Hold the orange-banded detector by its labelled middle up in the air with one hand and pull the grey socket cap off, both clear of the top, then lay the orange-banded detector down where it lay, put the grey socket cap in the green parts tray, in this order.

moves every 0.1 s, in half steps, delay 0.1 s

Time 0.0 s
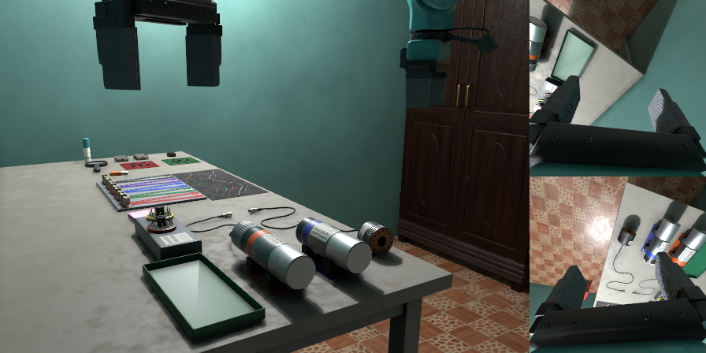C513 R574518461500600500443500418094 L476505362500600500443500418094

hold
R493504496
R481510495500504500500
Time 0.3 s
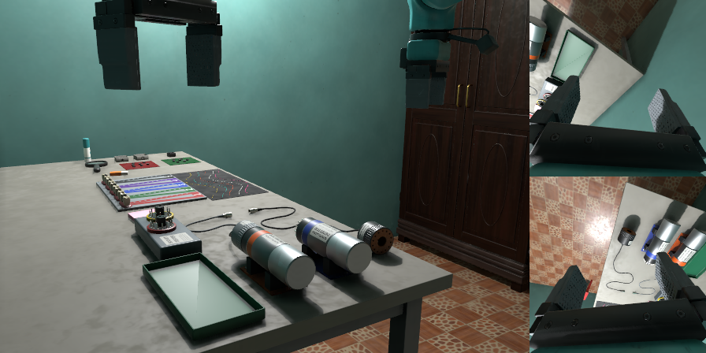C513 R574518461500600500443500418094 L476505362500600500443500418094

R465520489500508500500
R447528482500510500500
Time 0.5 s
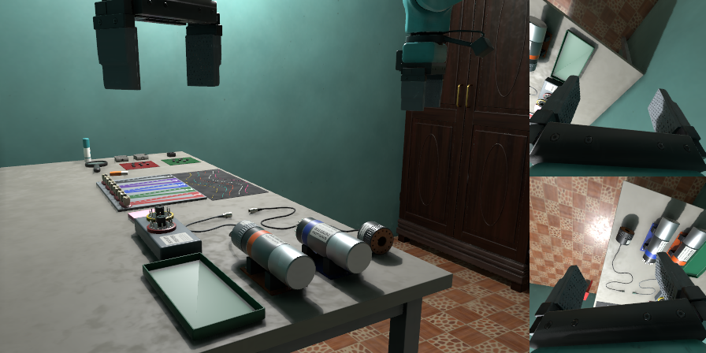C513 R572519461500600500441500419094 L476505362500600500443500418094

R431538477500512500500
R421544473500514500500
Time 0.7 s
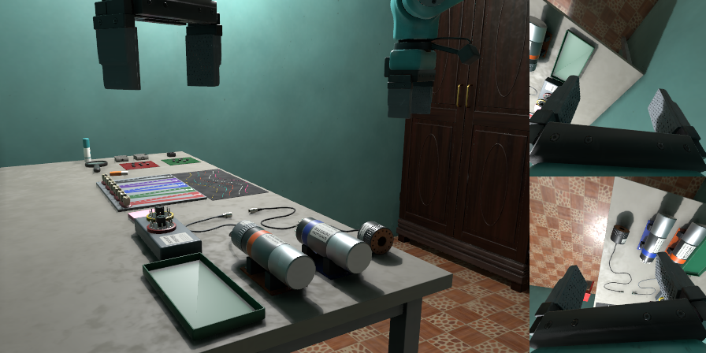C513 R565523458500600500438500421094 L476505362500600500443500418094

R416546472500514500500
R415546471500516500500
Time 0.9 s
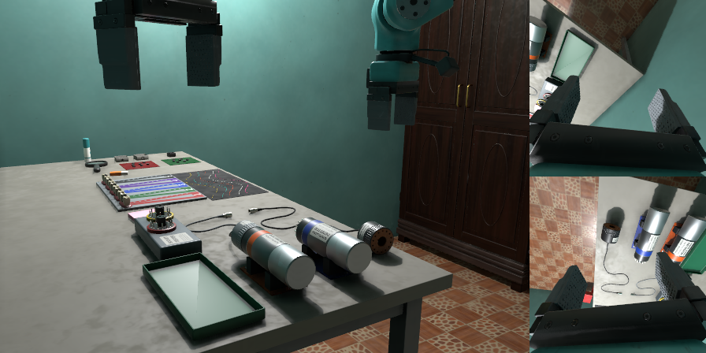C513 R556528455500600500434500425094 L476505362500600500443500418094

R415546471500516500500
R416546472500516503500
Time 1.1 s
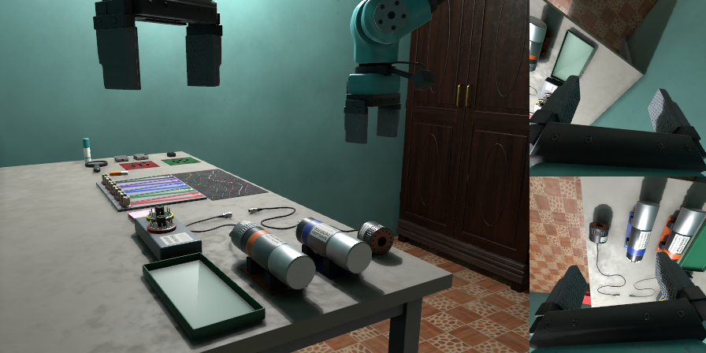C513 R546533452501600500429501429094 L476505362500600500443500418094

R416546472500516503500
R415546471500514500500
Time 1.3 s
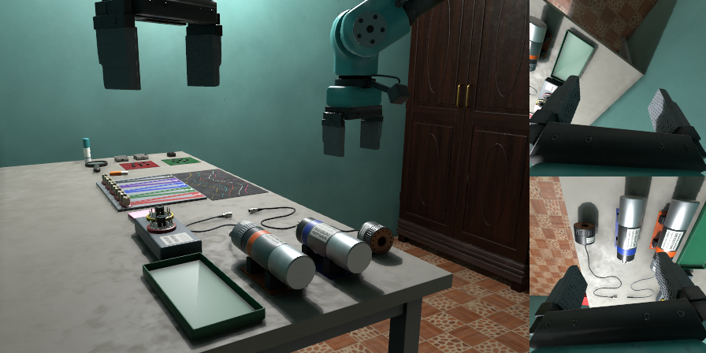C513 R537538449500600500425500434094 L476505362499600500443500418094

R416546472500514500500
R416548472500516503500
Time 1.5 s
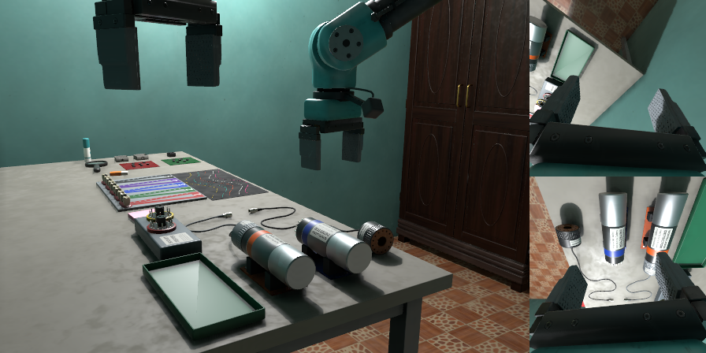C513 R528544446501600500422501438094 L476505362500600500443500418094

R418550471500516503500
R418550474500514500500
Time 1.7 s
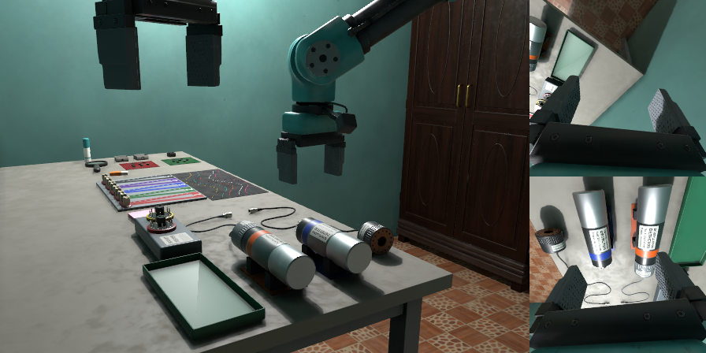C513 R518549443500600500418500443094 L476505362500600500443500418094

R427552476500512500500
R439552480500512500500
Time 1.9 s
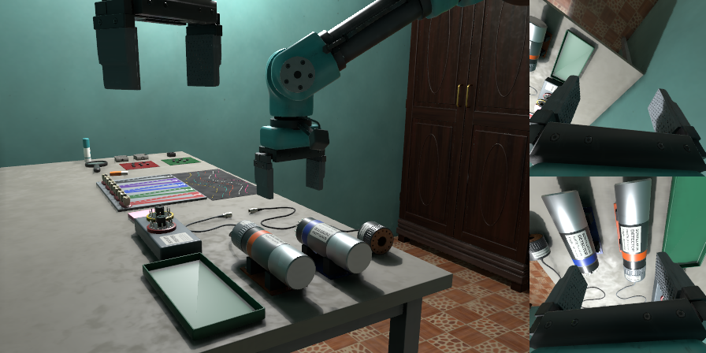C513 R509555440501600500415500447094 L476505362500600500443500418094

R459546487
R484538494500502503500
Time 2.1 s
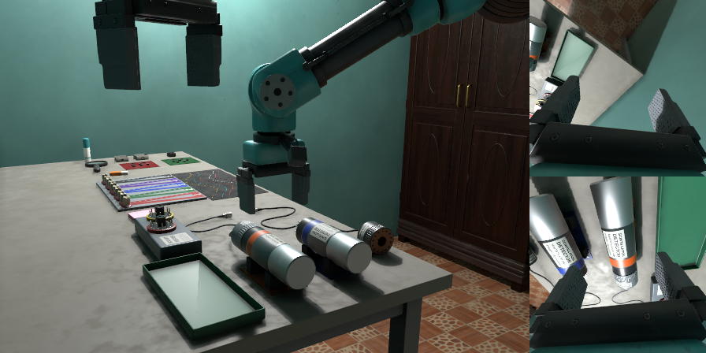C513 R503561438501600500413501451094 L476505362500600500443500418094

R498524499
hold
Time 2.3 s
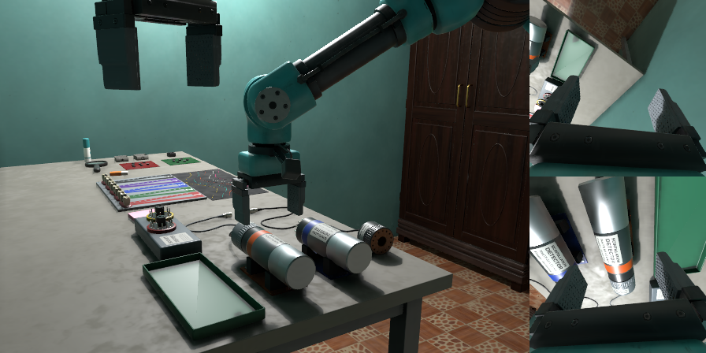C513 R502564437500600500413500451094 L476505362500600500443500418094

R500500500500500500500
hold
hold
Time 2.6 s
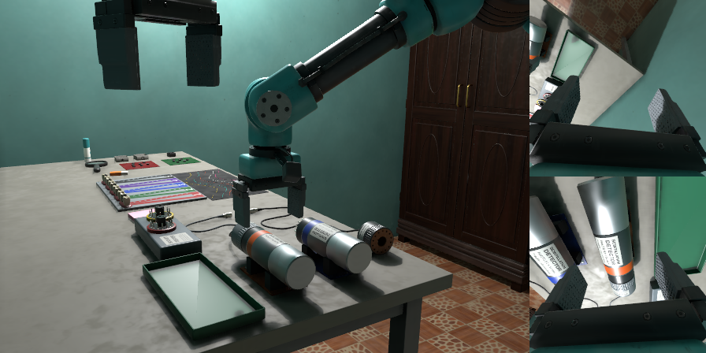C513 R502565437500600500413500452094 L476505362500600500443500418094

R503508500
R503520500500500500492
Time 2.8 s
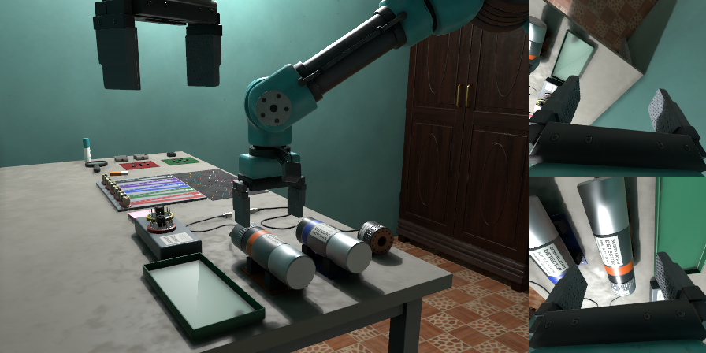C513 R502565437500600500413500452094 L476505362500600500443500418094

R506540499
R507558498500500500486
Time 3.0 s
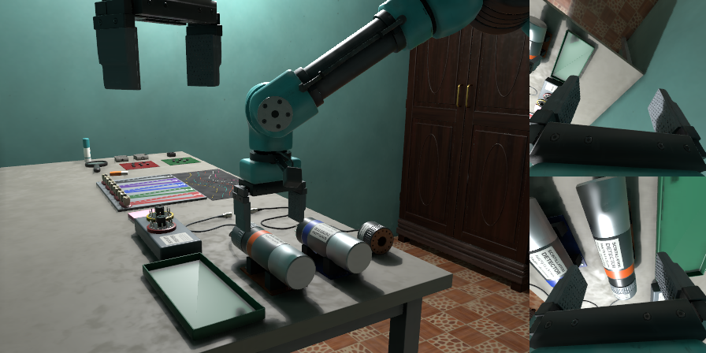C513 R503568437500600500413500452090 L476505362500600500443500418094

R506564499
R503558500500502500497
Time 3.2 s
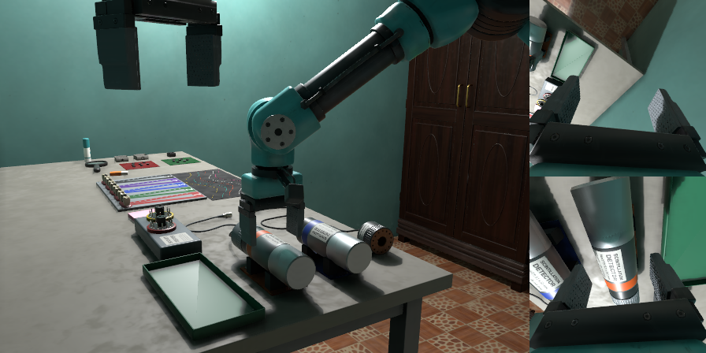C513 R504575437500600500413500451080 L476505362500600500443500418094

R502546501
R501534498
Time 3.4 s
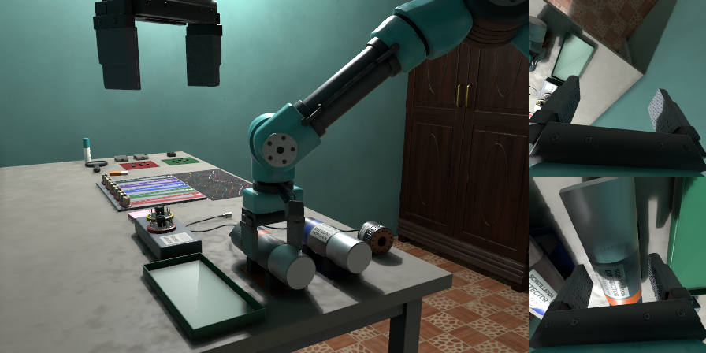C513 R504581437500600500412500452077 L476505362500600500443500418094

R500518500
R500508500
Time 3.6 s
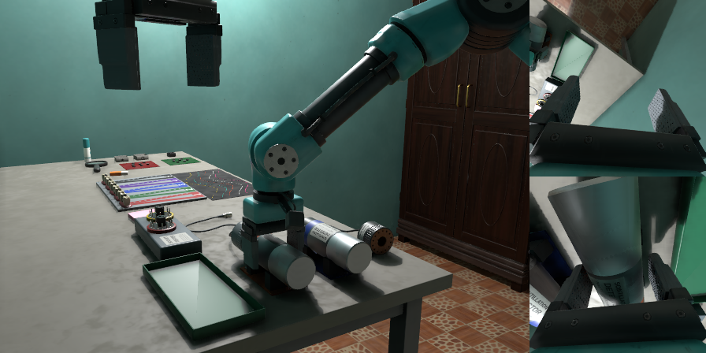C513 R504584437500600500412500452077 L476505362500600500443500418094

hold
R500500500500500500460
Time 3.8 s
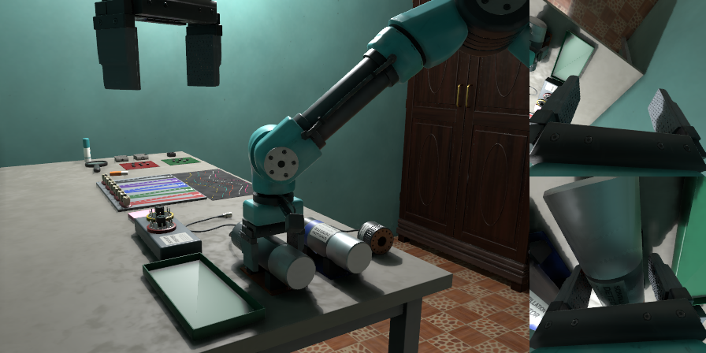C513 R504585437500600500412500452077 L476505362500600500443500418094

R500500500500500500460
R500500500500500500460
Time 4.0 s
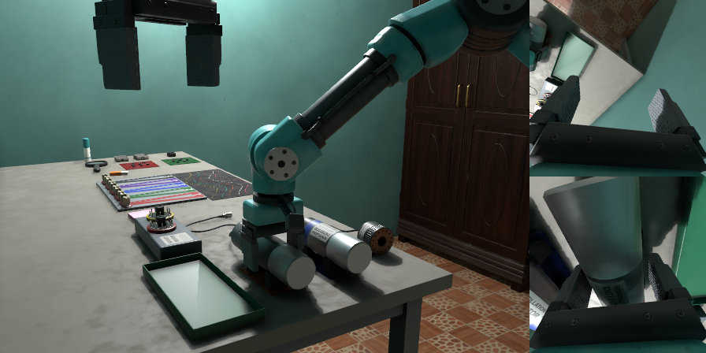C513 R504585437500600500412500452073 L476505362500600500443500418094

R500500500500500500460
R500500500500500500460
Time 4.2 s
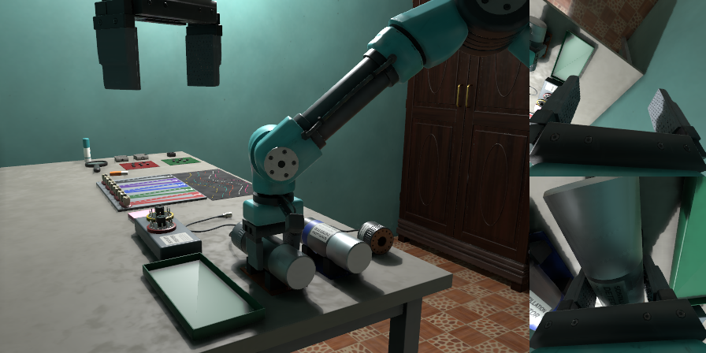C513 R504585437500600500412500452058 L476505362500600500443500418094

R500500500500500500490
R500500500500500500490
R500500500500500500490
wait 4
R500486500 L501508511503500497500
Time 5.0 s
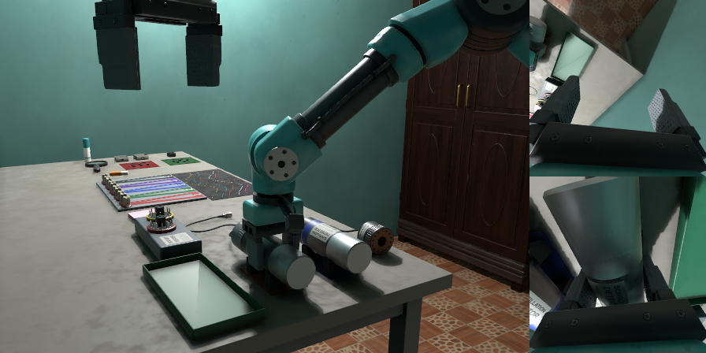C513 R504585437500600500412500452058 L476505362500600500443500418094

R500470500 L505518525506498492500
R501442498499496502500 L508530543511498486500
